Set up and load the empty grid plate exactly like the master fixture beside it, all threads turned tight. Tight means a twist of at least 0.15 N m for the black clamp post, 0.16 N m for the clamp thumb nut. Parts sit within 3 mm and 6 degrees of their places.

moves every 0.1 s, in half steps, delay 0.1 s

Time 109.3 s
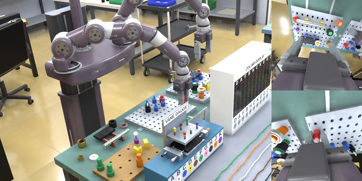C527 R541709621501600501433502426027e485608618 L574666669501600500433500426094e524560676

R496508499
R497510500
R497510500
R497510500
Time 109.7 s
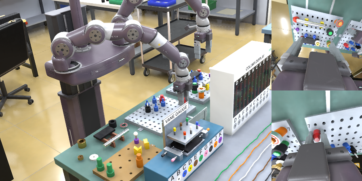C527 R541711621501600501433502426027e485610618 L574666669501600500433500426094e524560676

R497508500
hold
R497504500
R497500500500500500511
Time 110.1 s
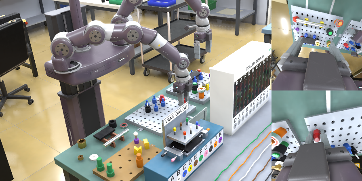C527 R541711621502600500433501426027e485611618 L574665669501600500433500426094e524560676

hold
hold
R496496499
hold
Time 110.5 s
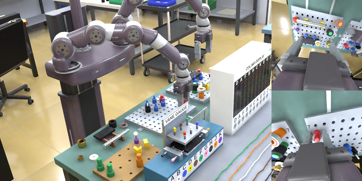C527 R541711621501600500433501426038e485610618 L574666669501600500433500426094e524560676

hold
hold
R497482500
R497464498
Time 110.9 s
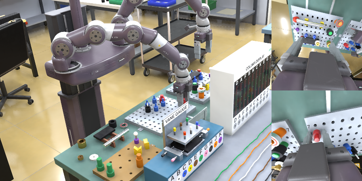C527 R541710621502600500433501426038e485609618 L574666669501600500433500426094e524560676

R489450487500502500500
R478444472500506500500
R464460444500510500500
R450482422502516501492
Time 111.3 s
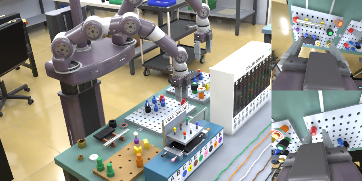C527 R537700615502600500430502429038e483597614 L574666669501600500433500426094e524560676

R444492413500518503500
R445496412499518502500
R444498413499518502500
R444500413499518502500
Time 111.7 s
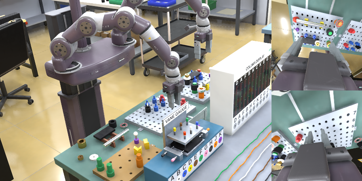C527 R525699595501600501421502439030e478590602 L574666669501600500433500426094e524560676

R442500412497518500500
R445498412497518500500
R444498413499518502500
R442500412500518500500
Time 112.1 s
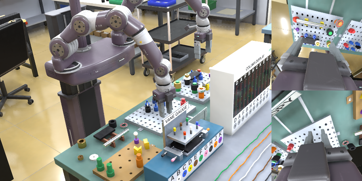C527 R513699576501600500413501451030e473586590 L574666669501600500433500426094e524560676

R445500412500518500500
R445498412499518502500
R444498413499518502500
R445500416499518502500
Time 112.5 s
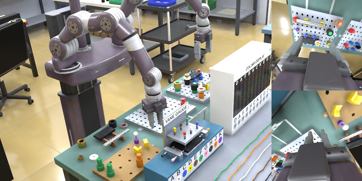C527 R501699556501600501407501463030e466585577 L574666669501600500433500426094e524560676

R450506422499516502500
R459510434497514500500
R471518455497510500500
R485522480
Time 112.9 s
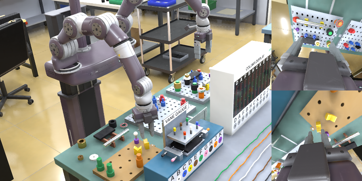C527 R492702542501600500404501473030e461587568 L574666669501600500433500426094e524560676

R493514493
hold
hold
hold
hold
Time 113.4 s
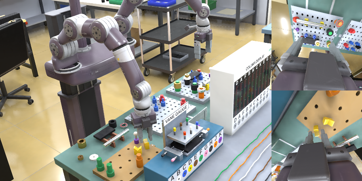C527 R492704541500600499404500474030e461589567 L574666669501600500433500426094e524560676

R500512500500502500500
R501526498500504500500
R500526500
R500520500
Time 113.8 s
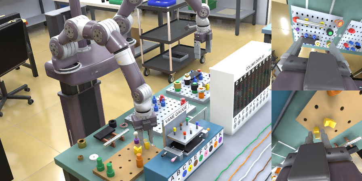C527 R492708541500600500403500475030e462593566 L574666669501600500433500426094e524560676

R497512500
hold
hold
R497498500500500500470
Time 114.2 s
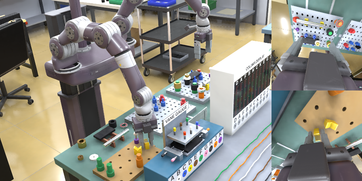C527 R492710541500600499403500475030e462594566 L574666669501600500433500426094e524560676

hold
hold
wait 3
R499482502
R501468506
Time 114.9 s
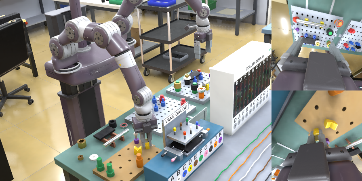C527 R492710541500600500403500475016e462593566 L574666669501600500433500426094e524560676

R512468528500494500500
R527474551500488497500
R538486574501482498500
R546494587500478500500
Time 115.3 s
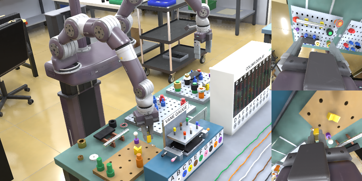C527 R497704549501600499405501469016e465588574 L574665669501600500433500426094e524560676

R551498593500476500500
R550498595501476498500
R550498595501476498500
R550498592503478500500
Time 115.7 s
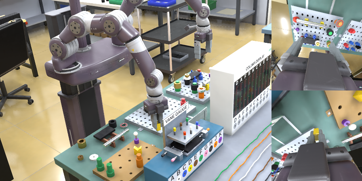C527 R508704570501600499412500453016e472588587 L574666669501600500433500426094e524560676

R550498595503476500500
R550498595501476498500
R551498593501476498500
R551498593501478498500
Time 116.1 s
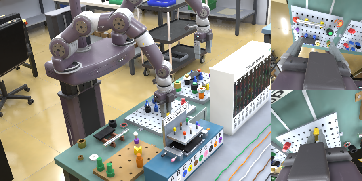C527 R520704591501600499422500438016e478591601 L574666669501600500433500426094e524560676

R548498588501478498500
R540500575501480498500
R527506551501488498500
R515510528501494498500
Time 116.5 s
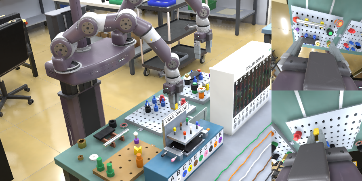C527 R530704609501600499432500426016e481596611 L574666669501600500433500426094e524560676

R505508511
hold
hold
hold
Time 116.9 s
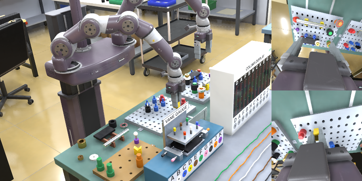C527 R531706611501600500434501425016e482598612 L574666669501600500433500426094e524560676

R497500500
R498506499
R497508498
R497508498
R497506500
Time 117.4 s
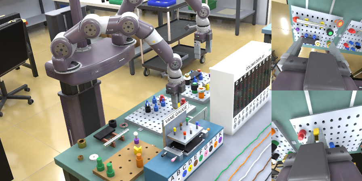C527 R531707611501600500434501425016e482599612 L574666669501600500433500426094e524560676

R497506500
R497508500
R497510500
R497510500
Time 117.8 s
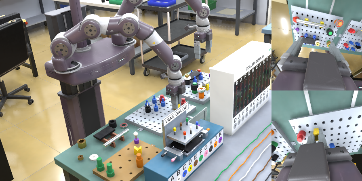C527 R531709611501600500434501425016e483601612 L574666669501600500433500426094e524560676

R497510500
hold
R497502500
R497500500501498498510
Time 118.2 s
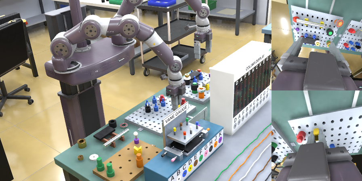C527 R531710611501600500434500425016e483601612 L574666669501600500433500426094e524560676

hold
hold
hold
hold
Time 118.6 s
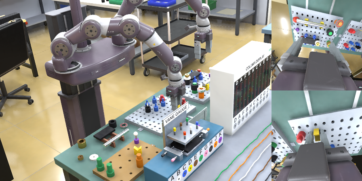C527 R531710611502600500434501425026e483601612 L574666669501600500433500426094e524560676

hold
R498480499
R493462495
R478462472500496500500
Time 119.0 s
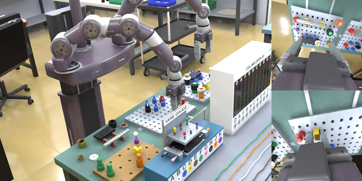C527 R531707611502600500434501425026e482598611 L574666669501600500433500426094e524560676

R465470446500490500504
R448482421500484503500
R444492410499482502500
R442498406499482502500
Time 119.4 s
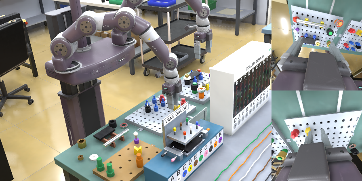C527 R523702598502600501441501419030e477590602 L574666669501600500433500426094e524560676

R442500409499482502500
R442500409499480502500
R442498406499480502500
R441498404500482500500
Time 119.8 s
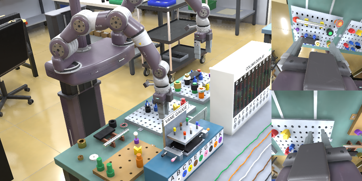C527 R511702577501600501454501411030e472587588 L574666669501600500433500426094e524560676

R440500405498482499500
R440500405497480500500
R442498409499480502500
R443498408499482502500
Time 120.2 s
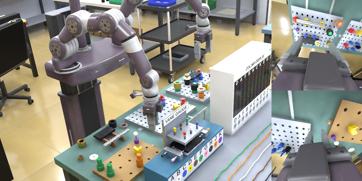C527 R498702556501600500467501405030e464586575 L574666669501600500433500426094e524560676

R443500408497482500500
R446500414497482500500
R453500425499486502500
R467506447499490502500
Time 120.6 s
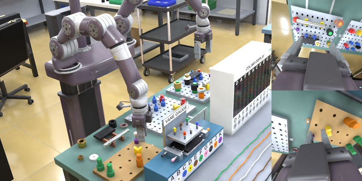C527 R486702537500600500480500402030e456587564 L574666669501600500433500426094e524560676

R479512470498494499500
R490508486
hold
R499500502499500502500
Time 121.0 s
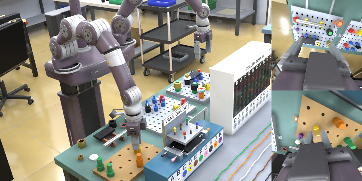C527 R483704531501600500484500401030e455589561 L574666669501600500433500426094e524560676

hold
hold
R500512500
R501524498498502499500
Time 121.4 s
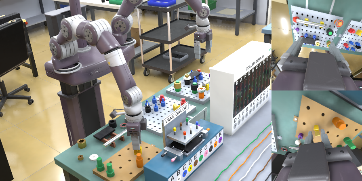C527 R483704531500600500484500401030e455591561 L574666669501600500433500426094e524560676

R500526500
R499520502
R497510500
R497502500
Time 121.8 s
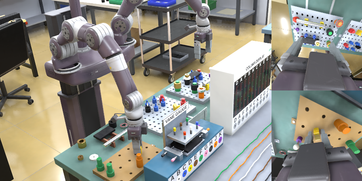C527 R483710531500600499483499401030e456594560 L574666669501600500433500426094e524560676

hold
R497498500501502498470
hold
R497500500500500500500
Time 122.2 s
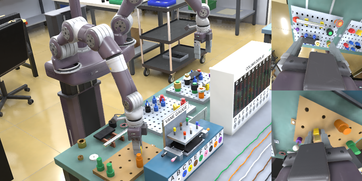C527 R483710531501600499482500402016e456594560 L574666669501600500433500426094e524560676

hold
R499500502
hold
hold
hold
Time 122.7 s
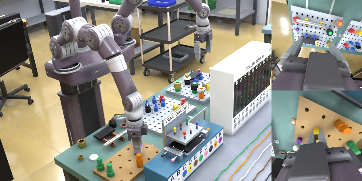C527 R483710531501600499482499402016e456594560 L574666669501600500433500426094e524560676

R497486500
R499472504
R509468521500504500500
R520474544500510500500
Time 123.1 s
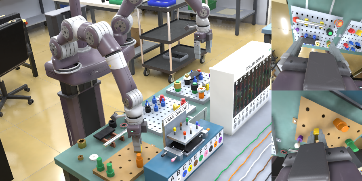C527 R484706533501600499481499402016e456590562 L574666669501600500433500426094e524560676

R532482565500516500500
R541492581501520498500
R544498586501522498500
R544498586502522501500
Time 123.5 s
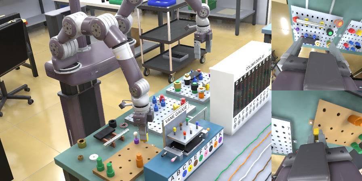C527 R493704550501600499467499406016e462587572 L574666669501600500433500426094e524560676

R542498589502522501500
R542498589501522498500
R545498589501522498500
R546498587501522498500
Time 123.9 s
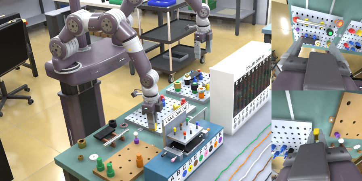C527 R503703570500600499451499413016e470586585 L574666669501600500433500426094e524560676

R546498587501522498500
R543498587501522498500
R539500580501520498500
R532502565503516500500
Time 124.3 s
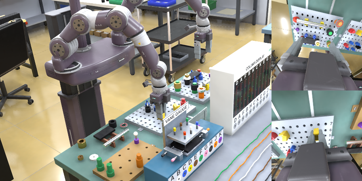C527 R513704588500600499438499422016e475588598 L574666669501600500433500426094e524560676

R523506544503510500500
R513510524501506498500
R503506510
R498502503
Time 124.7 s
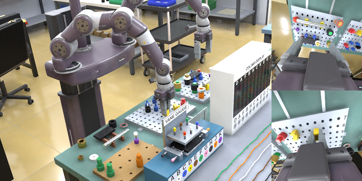C527 R517705595500600500433500425016e477591602 L574666669501600500433500426094e524560676

hold
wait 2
R498498499
R500500497
R500504497
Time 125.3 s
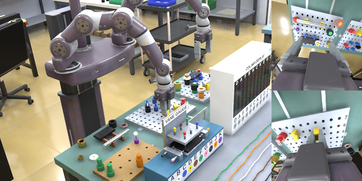C527 R517706595500600500434500425016e477591602 L574666669501600500433500426094e524560676

R498506499
R497506500
R497508500
R497508500
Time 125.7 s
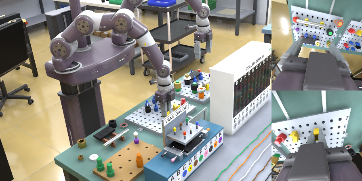C527 R517708595500600500434500425016e478593601 L574666669501600500433500426094e524560676

R497508500
R498508499
R498508499
R497508500
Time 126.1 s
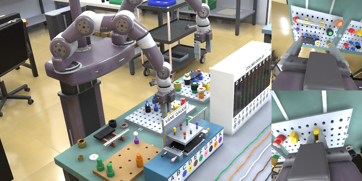C527 R517709595500600500434500425016e478594601 L574666669501600500433500426094e524560676

R497508500
R497506500
R497502500500500500510
R497500500
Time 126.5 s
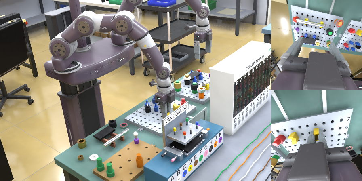C527 R517709595501600499433500425022e478594601 L574666669501600500433500426094e524560676

hold
hold
R496496499
hold
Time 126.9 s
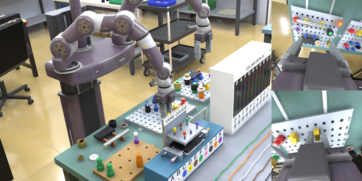C527 R517710595501600499433500425026e478594602 L574666669501600500433500426094e524560676

hold
hold
R497484500
R496466499
R490450490
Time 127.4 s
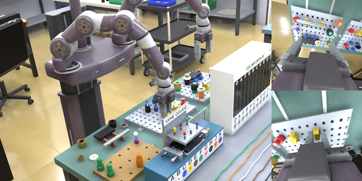C527 R517707595501600499433500425026e477591602 L574666669501600500433500426094e524560676

R477446476
R461456455e479452470 Le503504500
R446470434502502501508
R439486427
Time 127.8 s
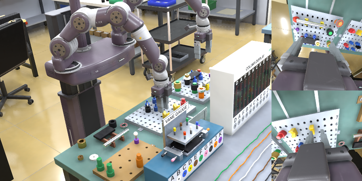C527 R511697587501600500433501425031e472581595 L574666669500600500433500426094e524560676

R436496425
R434498423
R437498423
R436500425
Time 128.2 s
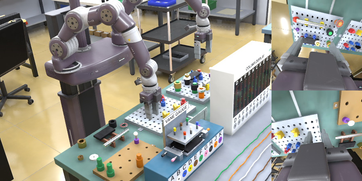C527 R497696570501600500433501426034e464578584 L574666669501600500433500426094e524560676

R438500426
R443500432
R452502443
R466508461
